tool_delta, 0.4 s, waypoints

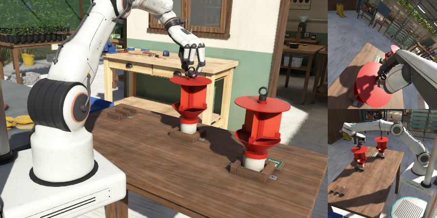R 123 246 1267, 6 100 -2, 77 -6 -64, 14, tips 21 48 176, 33 82 177, 9 84 177, -14 60 80, -31 59 72. Base. Camera 1392, 1 31 95, 100 -4 0

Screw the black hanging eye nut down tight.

R501499501500497533486t502519494i499493497m500492497r500500500l501500500 B500500500
